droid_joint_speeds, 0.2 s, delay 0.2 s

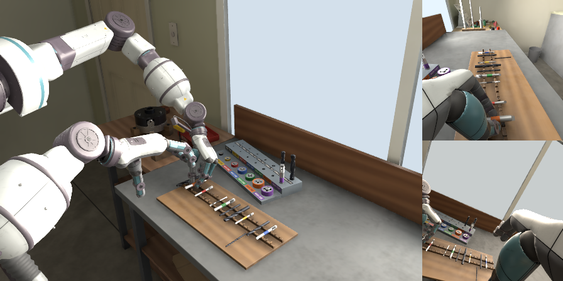R joints 93 34 -73 126 -134 53 -134, 578 162 282, 12 38 -92, 58 72 37, 119, tips 21 -14 152, 30 130 154, 6 130 154. L joints 33 98 -49 106 -29 28 134, 480 500 40, -18 -45 -88, -96 28 5, 0, tips 21 -43 153, 24 -70 155, 9 -54 81. Torso joints 474. Base. Camera 1068 -556 790, -40 81 -44, 91 42 -5

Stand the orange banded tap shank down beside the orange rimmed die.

[-0.01, -0.01, -0.01, -0.02, 0.00, -0.01, 0.00, 0.00, 0.000, 0.000, 0.000, 0.000, 0.000, 0.000, 0.000, 0.000, 0.000, 0.80, 0.03, -0.81, 0.02, 1.20, -0.09, -1.74, 1.00, 0.000, 0.000, 0.000, 0.000, 0.000, 0.000, 0.000, 0.000, 0.000, 0.003, 0.000, 0.000, 0.00]
